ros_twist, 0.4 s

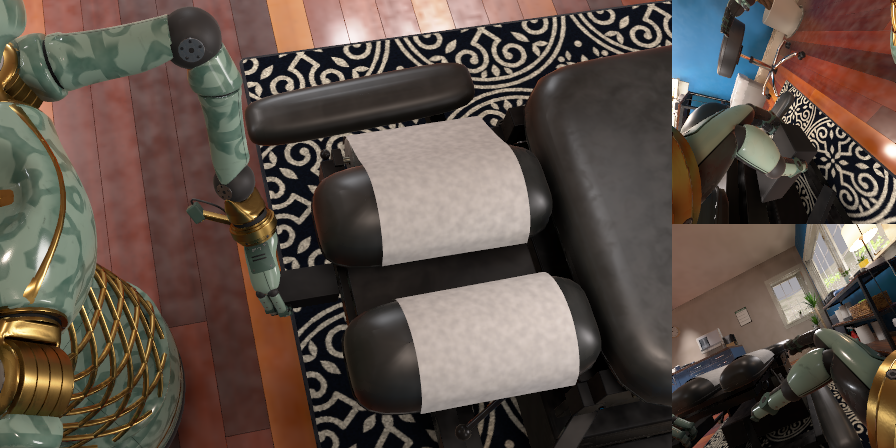R 252 -355 499, 56 82 -10, 78 -49 38, 81, tips 13 -10 103, 18 89 104, 3 90 105. L 370 -14 406, 30 0 -95, 0 100 0, 44, tips 14 -13 105, 19 -69 105, 3 -69 106. Camera 280 -483 1638, 15 41 -90, 98 -21 6

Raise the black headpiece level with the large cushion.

right_twist: {linear: {x: -0.001, y: 0.001, z: 0.001}, angular: {x: 0.00, y: 0.00, z: 0.00}}
right_gripper: {position: 0.081}
right_thumb: {thumb_x: 0.000, thumb_y: 0.000, thumb_z: 0.000}
right_index: {index_x: 0.000, index_y: 0.000, index_z: 0.000}
right_middle: {middle_x: 0.000, middle_y: 0.000, middle_z: 0.000}
left_twist: {linear: {x: -0.004, y: 0.000, z: -0.023}, angular: {x: 0.00, y: -0.05, z: 0.00}}
left_gripper: {position: 0.029}
left_thumb: {thumb_x: -0.003, thumb_y: 0.000, thumb_z: 0.000}
left_index: {index_x: 0.000, index_y: 0.000, index_z: 0.000}
left_middle: {middle_x: 0.002, middle_y: 0.000, middle_z: 0.001}
